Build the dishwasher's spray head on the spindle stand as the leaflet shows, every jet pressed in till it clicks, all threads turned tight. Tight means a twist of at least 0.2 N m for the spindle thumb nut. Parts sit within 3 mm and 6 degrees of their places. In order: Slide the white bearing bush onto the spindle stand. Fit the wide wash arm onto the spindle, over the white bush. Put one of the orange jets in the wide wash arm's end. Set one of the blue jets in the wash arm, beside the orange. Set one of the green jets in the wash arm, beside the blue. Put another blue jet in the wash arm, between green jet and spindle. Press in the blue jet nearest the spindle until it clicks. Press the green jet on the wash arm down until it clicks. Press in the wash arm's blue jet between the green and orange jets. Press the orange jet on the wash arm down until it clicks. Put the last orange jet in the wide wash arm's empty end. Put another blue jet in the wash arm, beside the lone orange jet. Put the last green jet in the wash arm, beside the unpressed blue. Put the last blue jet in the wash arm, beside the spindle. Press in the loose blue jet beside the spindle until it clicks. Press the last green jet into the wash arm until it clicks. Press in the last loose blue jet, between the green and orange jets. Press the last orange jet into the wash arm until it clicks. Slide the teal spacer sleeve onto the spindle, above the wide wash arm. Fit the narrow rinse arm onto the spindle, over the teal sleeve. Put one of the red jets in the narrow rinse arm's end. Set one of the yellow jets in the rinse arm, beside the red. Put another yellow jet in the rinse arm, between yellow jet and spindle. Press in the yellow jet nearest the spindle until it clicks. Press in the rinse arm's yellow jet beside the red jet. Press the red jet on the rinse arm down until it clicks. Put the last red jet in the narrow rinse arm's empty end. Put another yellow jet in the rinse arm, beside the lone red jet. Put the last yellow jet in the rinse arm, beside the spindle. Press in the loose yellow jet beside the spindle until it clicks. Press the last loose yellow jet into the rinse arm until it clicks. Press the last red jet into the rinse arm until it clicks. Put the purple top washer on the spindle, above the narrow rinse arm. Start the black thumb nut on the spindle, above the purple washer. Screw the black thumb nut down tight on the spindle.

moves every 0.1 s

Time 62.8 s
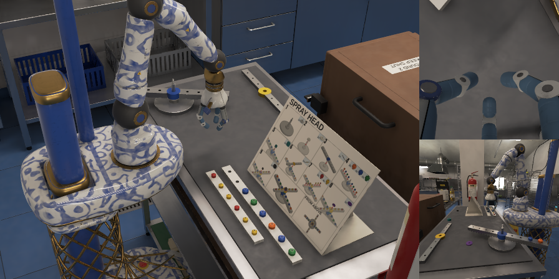C538 R505772621499600501431499573032t500476647i521512647m479512647e455649596

R529506454499506499500
R528505453499507499500
R526505452499507499500
R524506452499506500500
R523507451499506500500
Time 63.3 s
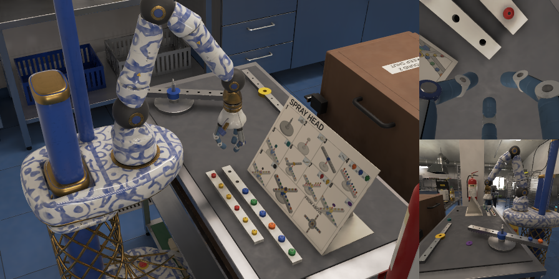C538 R519776595499600501440499580032t500476647i521512647m479512647e464651594

R522507450499506499500
R521507449499505499500
R519507449499505500500e524509492
R518508448499505500500
R516508449499504499500
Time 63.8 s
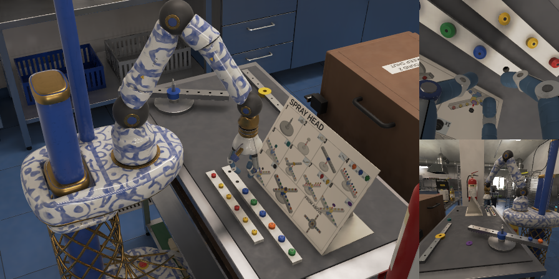C538 R529780568499600501448499586032t500476647i521512647m479512647e477656588

R514508450499503499500
R511508455
R509507463
R505504480
R502501493
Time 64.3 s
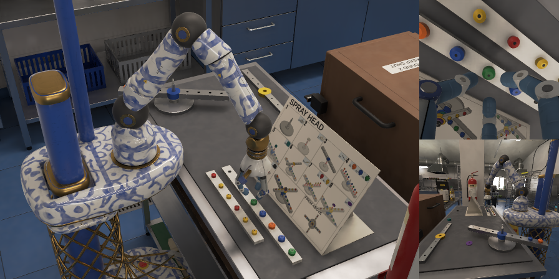C538 R534783549500600500450499587032t500476647i521512647m479512647e486661579

hold
hold
R500509501
R500518501
R500518501
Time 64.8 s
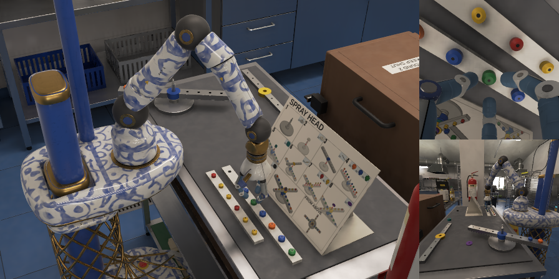C538 R534788550500600500450500587032t500476647i521512647m479512647e488663579

R499513500
R500511500
R500510500
hold
R500501500
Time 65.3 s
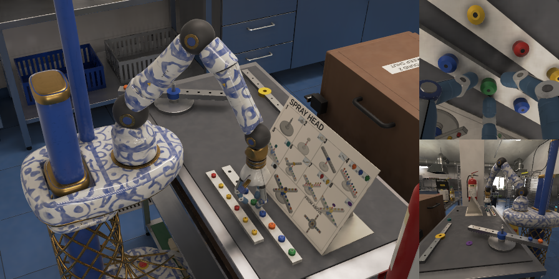C538 R534793550500600500450500587032t500476647i521512647m479512647e492665577

hold
hold
Rt500504500i497498500m503497500
Rt500506500i495497500m505496500
Rt500506500
Rt500506500i495497500m505497500
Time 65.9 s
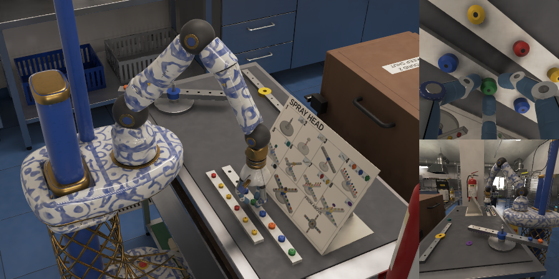C538 R534793550500600500450500587023t500481647i517510647m483510647e492665577

Rt500506500i495497500m505497500
Rt500506500i495497500m505497500
Rt500503498i496498498m504498498
Rt500506496i492495495m508495495
R500500500t500507496i491494494m510494494
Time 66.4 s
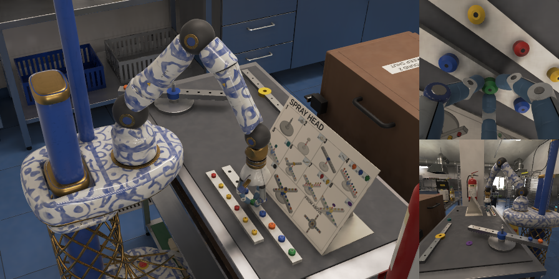C538 R534793550500600500450500587017t500485647i515509647m486508647e492665577

R500496500
R500491500i492495496
R499485500m509495495
R499481500
R500478500
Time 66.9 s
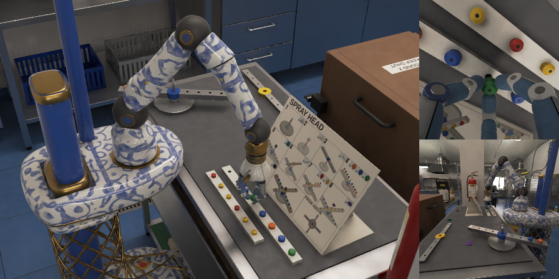C538 R534787550500600500450500587016t500485647i515508647m486508647e488662579

R500478500
R500486500
R500495500
hold
hold
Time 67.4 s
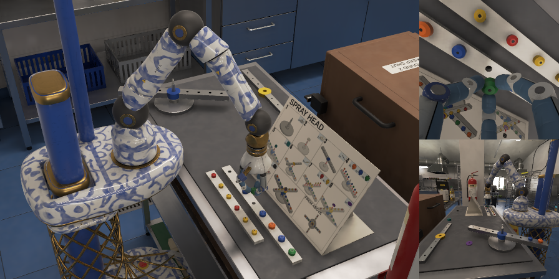C538 R534781550500600500450500587016t500485647i515508647m486508647e484660579

R497498520500499500500
R493495540500498500500
R490494550500497500500
R487494550500496500500
R486494550500495500500
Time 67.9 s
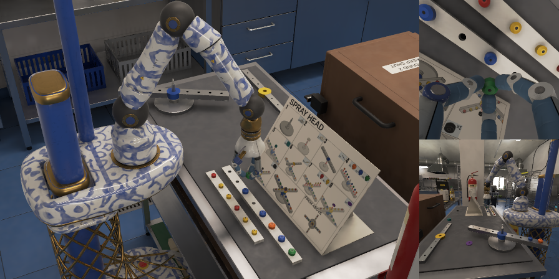C538 R530779569501600499446501584016t500485647i515508647m486508647e477656587

R483494551500495501500
R481495550501495501500
R480495549501495500500
R479495547501495500500
R477495547501495500500
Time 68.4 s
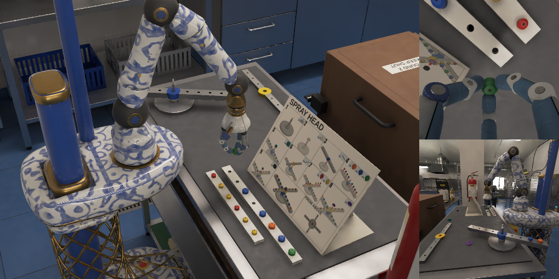C538 R520776595501600499439501579016t500485647i515508647m486508647e465651593

R475495547501495501500
R474496545500495501500
R473496545500495501500
R472496546501495500500
R472496544501496500500
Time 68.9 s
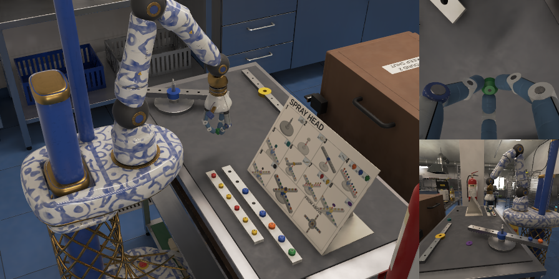C538 R506773620501600499432502573016t500485647i515508647m486508647e457649596

R470496543501496501500
R469497543501495501500
R468497542501495501500
R468497541501496501500
R467497542501497500500e493502514
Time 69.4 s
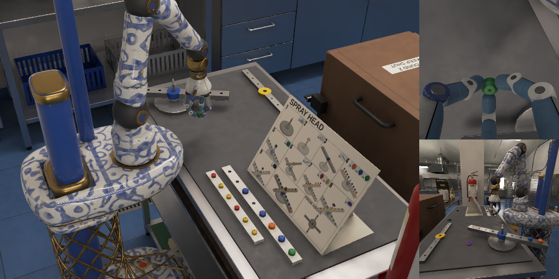C538 R489772643501600499426501567016t500485647i515508647m486508647e452649601

R467498541501497500500e493503516
R465498541500496501500
R465499540500496501500
R465499539501497501500
R464499539501497501500t500507496i491496496m508496496
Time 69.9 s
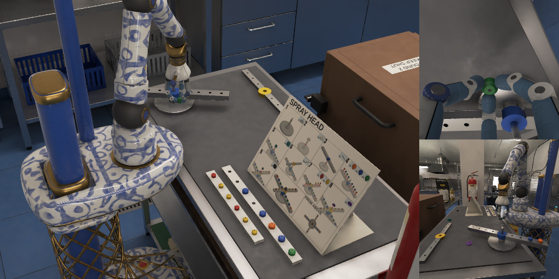C538 R470771665501600498422502562016t500485647i515508647m486508647e449651610

R464500538501497500500
R463500538501497500500
R463501537501498501500
R464502536501498501500
R464503536
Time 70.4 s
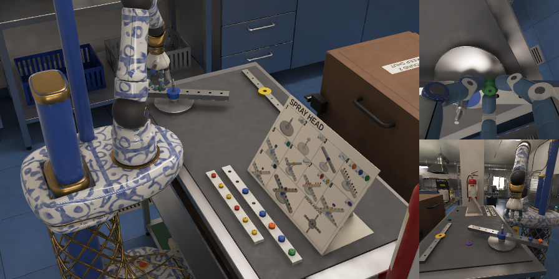C538 R450771685501600499419502559016t500485646i514509647m486508647e446656623

R468503531
R475503525501499500500
R486502515
R495501505
hold
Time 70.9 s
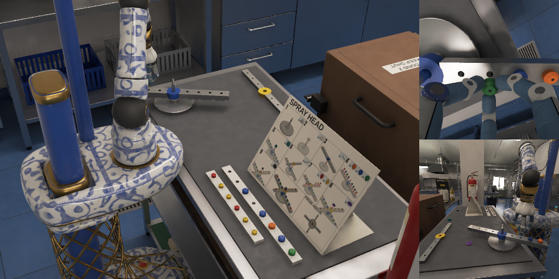C538 R439773696502600499418502558016t500485646i514509647m486508647e443661631

hold
hold
hold
R501499499
hold
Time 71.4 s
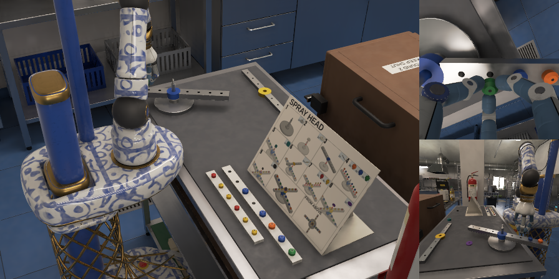C538 R439773696501600500418501558016t500485646i514509647m486508647e443661631

hold
hold
R500504500t500506498i492494496m509496496
R499509501
R499510501
R500509500
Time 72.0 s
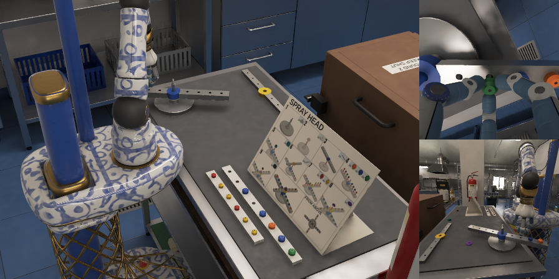C538 R439776696501600499418502558016t500485647i515508647m486508647e443662633

R500507500
R500506500e497502504
R500506500e497502504
R500506500e499503503
R500504500e500502502
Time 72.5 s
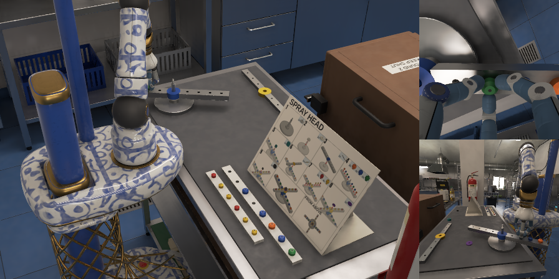C538 R439779696501600499418502558016t500485647i515508647m486508647e443663635

Re500501501
hold
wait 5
Rt500503499i495498498m505498498
Rt500501500i499500500m501500500
Rt500499500i501500500m499501500
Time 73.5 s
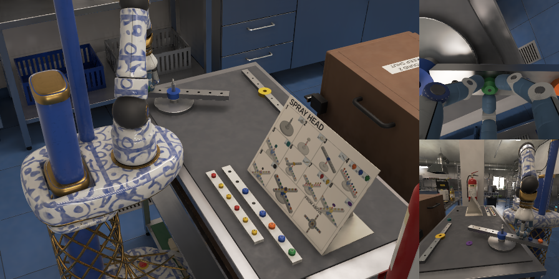C538 R439780696501600499418502558017t500484647i515509647m486508647e443663635

Rt500498500i502501500m499501500
Rt500498499m498501499
Rt500497500i502501500m498501500
Rt500494500i505503500m495503500
Ri504502500
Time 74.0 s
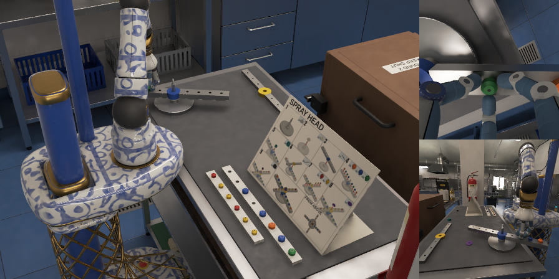C538 R439780696501600499418501558025t500480647i518510647m482510647e443663635

hold
Ri501501500
hold
hold
R499496500
R499489500
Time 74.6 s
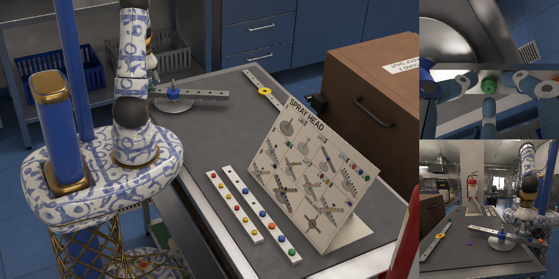C538 R439779696501600499418502558032t500476647i521512647m479512647e443663635

R500481499
R501474499
R500477500
R500488500
hold
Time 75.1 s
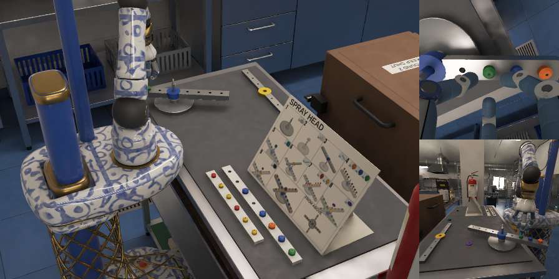C538 R439769696501600500418501558032t500476647i521512647m479512647e443660629

hold
hold
R513497485
R527494470
R534492462
R535494462
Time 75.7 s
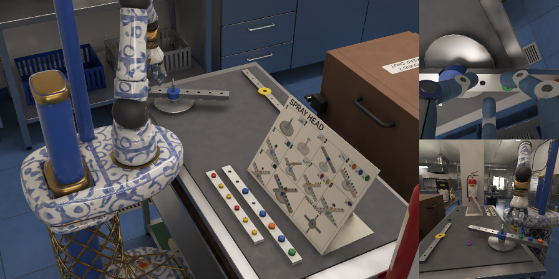C538 R448767686501600500418501558032t500476647i521512647m479512647e445655621

R535495462499501500500
R537496462
R537498462499501500500
R537499462499501500500
R537500462499502500500
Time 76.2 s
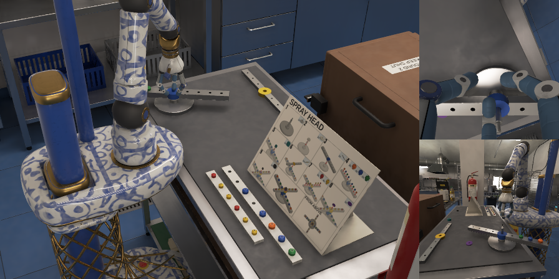C538 R468766665501600500419500559032t500476647i521512647m479512647e448650606

R536501462499503500500
R536503462499503499500
R536503462499503499500
R535504461499504500500
R535505460499505500500
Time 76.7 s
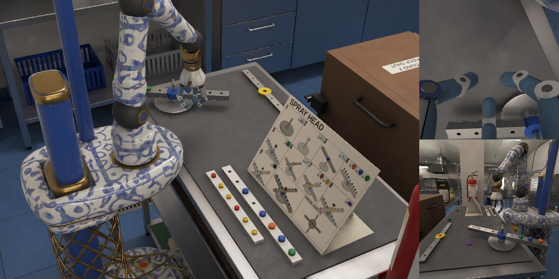C538 R487767645500600500423500564032t500476647i521512647m479512647e449648598

R533507461499505499500
R532507460499505499500
R531508458500505500500
R531508457500506500500
R529509457499506499500
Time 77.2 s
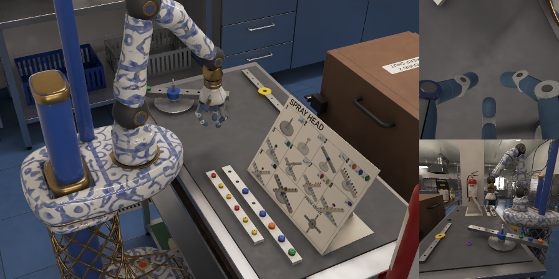C538 R504771623499600501429499571032t500476647i521512647m479512647e455649596

R528510456499506499500
R526510455499506499500
R524509454499506500500e518505501
R522509453499505500500
R521510452499505499500
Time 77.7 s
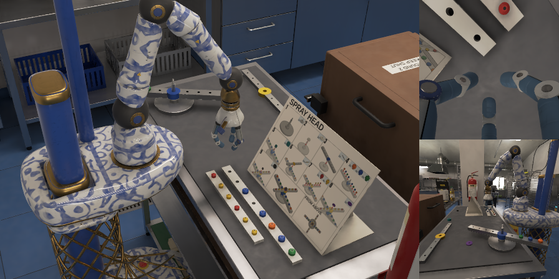C538 R517776598499600500437499578032t500476647i521512647m479512647e464651595

R519510452499504499500
R517510451499504500500
R515509452499503500500
R513509452499502499500
R510507457
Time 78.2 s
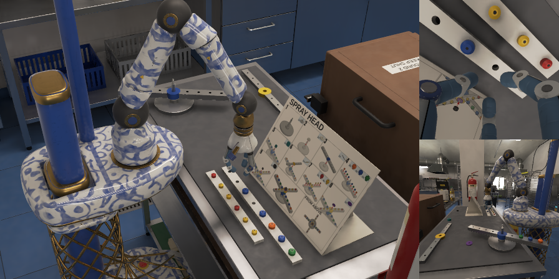C538 R526782572499600500442499582032t500476647i521512647m479512647e476656588

R508506464
R505503479
R501501493500501500500
hold
hold
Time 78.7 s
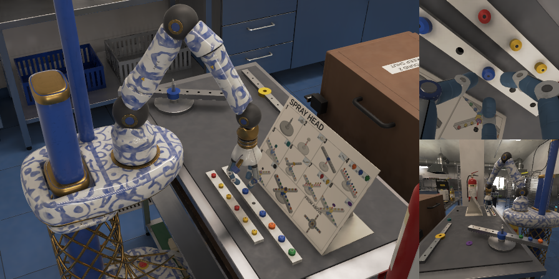C538 R528783562500600500443499582032t500476647i521512647m479512647e480658584

R501509501
R501517502
R501518501
R500514500
R499511500
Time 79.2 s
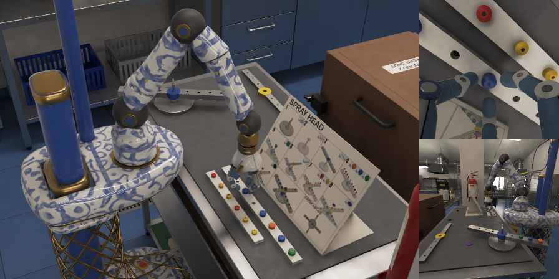C538 R528790562499600500443499582032t500476647i521512647m479512647e486661583

R500509500
R500506500
hold
hold
Rt500503500i497498500m503498500
Rt500506500i495497500m505497500
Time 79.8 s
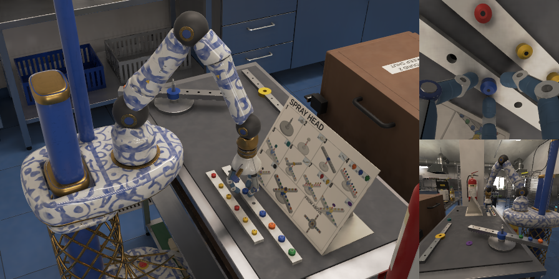C538 R528793562500600500443500582031t500477647i520512647m480512647e487662583

hold
Rt500506500i495497500m505497500
Rt500506500i495497500m505497500
Rt500506500i499499500m505497500
Rt500502498i495497497m503498498
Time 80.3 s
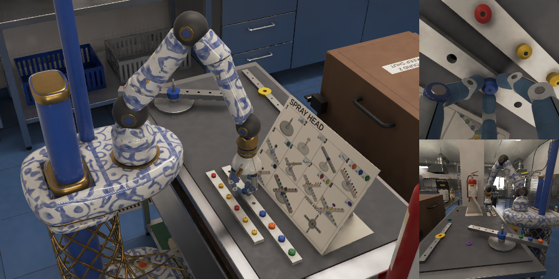C538 R528793562500600500443500582019t500484648i516509648m485509648e487662583

Rt500505497i490495495m507496496
R500500500t500507496i488494494m509494495
R500496500t500506497i489495495m507495496
R500492500t500506497m508495495
R499486500t500504498i494497497m506497497
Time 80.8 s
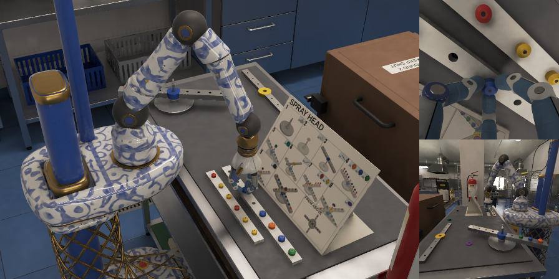C538 R528791562500600500443500582016t500485646i514508647m486508647e486661583

R500481501
R500477501e485490507
R500477500
R500486500
hold
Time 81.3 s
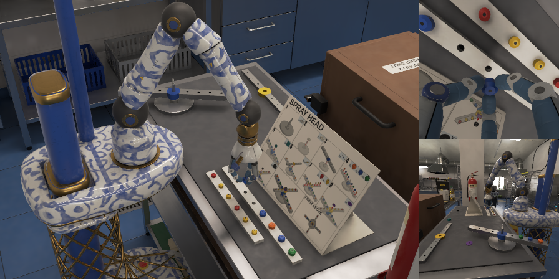C538 R528781563500600500443500582017t500485646i515508647m486508646e479656585

hold
R500500500
R499499503
R495496519
R490493538
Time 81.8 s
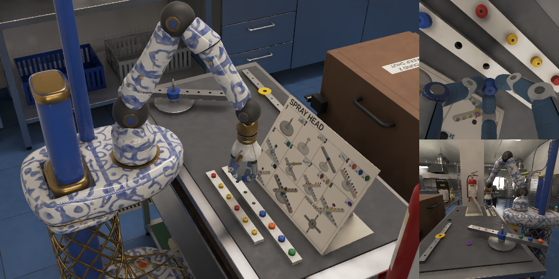C538 R527780566500600500443500582017t500485646i515508647m486508646e477656586

R486492547
R485492549
R483491550t500506498i493497497m507496497
R481491549t500506497i492496496m508495496
R480491549501499501500i491496496m509495496
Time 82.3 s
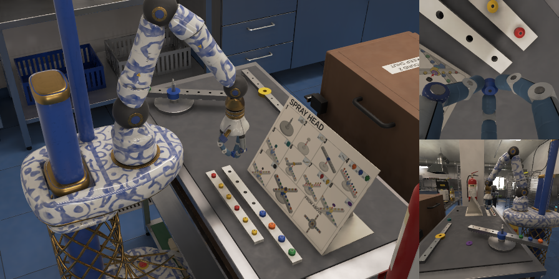C538 R518776592500600499443501582016t500485646i514508647m485508646e465651593

R479491548501498501500t500506497
R478491547
R476492547500498501500
R475492546501498501500
R474492546501497501500
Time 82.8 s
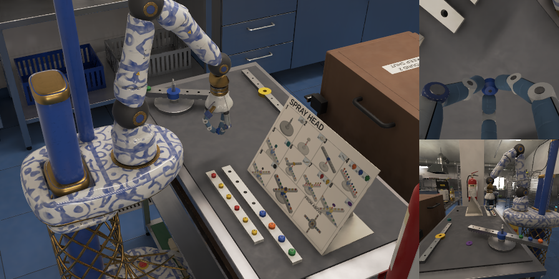C538 R506771618500600499440501580016t500485646i514509647m486508647e455649595

R472493544501496501500
R471493545501496501500
R471494544501496501500
R470495543501495501500
R469496542501494501500
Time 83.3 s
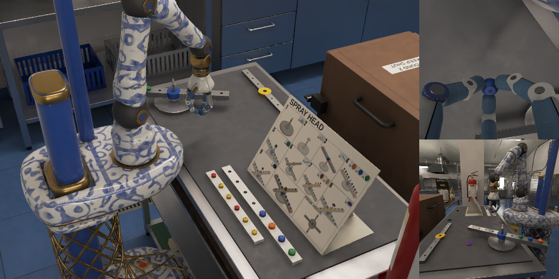C538 R490768641499600499434500576016t500485646i514509647m486508647e451649598

R467497543501494501500
R467498542500493502500
R468499542501493502500e498505520
R467501542501493502500
R466503542501493501500
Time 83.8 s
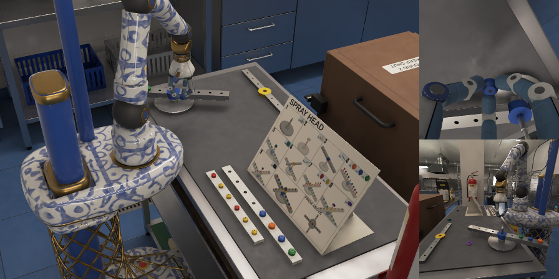C538 R473767664498600499426499567016t500485646i514509647m486508647e449651608

R468504542501493501500
R469505542501494502500
R469507542501495501500
R471509542501496501500
R475509538501497501500
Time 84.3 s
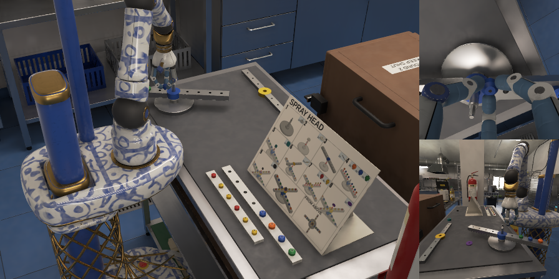C538 R456771686497600498419498559016t500485646i514509647m486508647e449657624

R481508530
R489505518
hold
Rt500505498i493496497m508495496
Rt500504499i495497498m507496497
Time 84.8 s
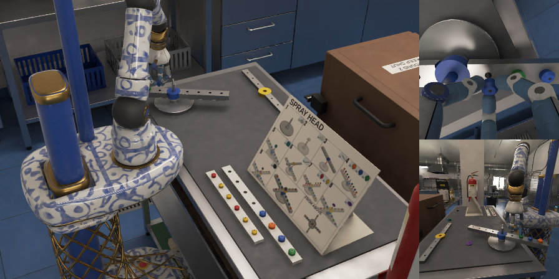C538 R450773695496600499419498558016t500485646i514509647m486508647e448661630

hold
Rm507496496
R501500500
hold
hold
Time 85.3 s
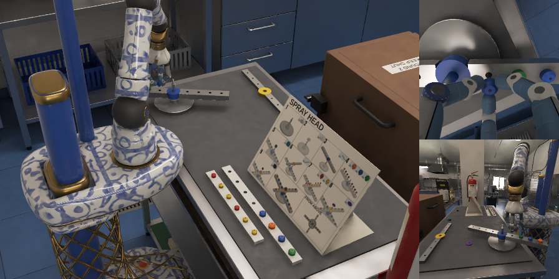C538 R451773695496600499419497558017t500485647i515508647m486508646e448661630

hold
R501504500
R501509501
R500510501
R500508500
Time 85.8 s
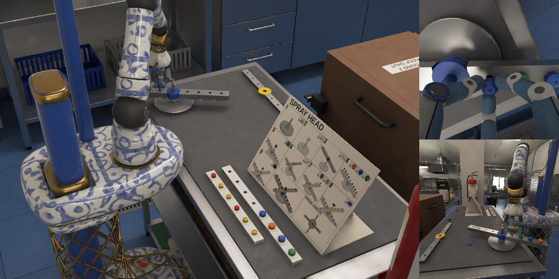C538 R451776695496600499419497558017t500485647i515508647m486508646e449662632

R500507499
R500507500
R500506500
R500506500
hold
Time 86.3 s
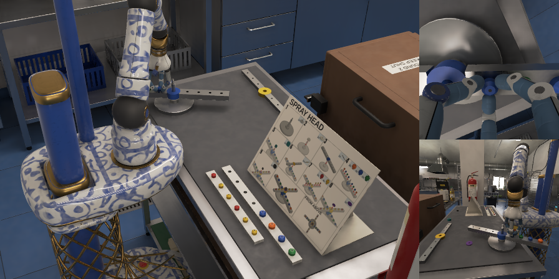C538 R451780695496600499419497558017t500485647i515508647m486508646e449663634

hold
hold
Rt500502499i497499499m503498499
Rt500501500i499500500m501500500
Rt500499500i501500500m499500500
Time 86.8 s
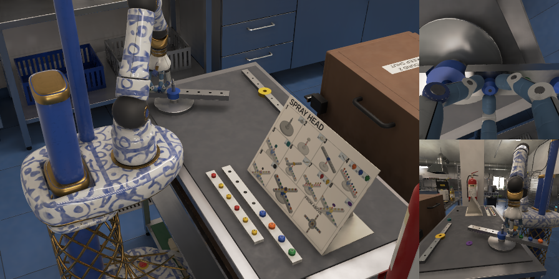C538 R451780695496600499419497558018t500484647i515509647m485509647e449663634

Rt500498500i502501500m499501500
Rt500497500i502501500m498501500
Rt500497500i503502500m498501500
Rt500493500i505503500m495503500
Rm496502500
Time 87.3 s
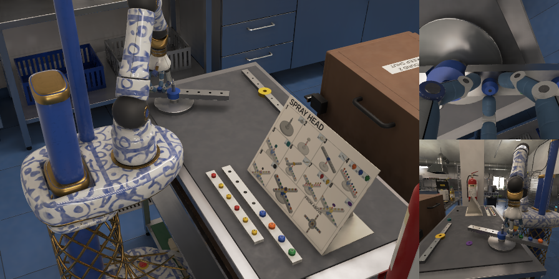C538 R451780695496600499419497558028t500478647i520511647m481511647e449663634

Ri502501500
Rt500499500
R500496500
R500489500
R500481500e495493491
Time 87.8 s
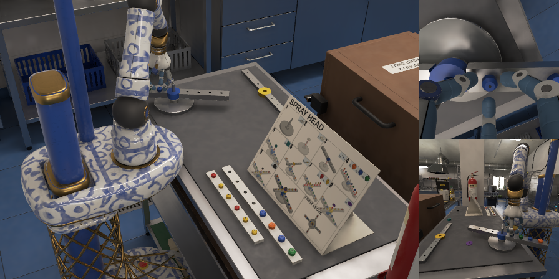C538 R451777695496600499419497558032t500476647i521512647m479512647e449662633

R500474500
R500478500
R501489499
hold
hold
Rt500504500i496498500m503499500
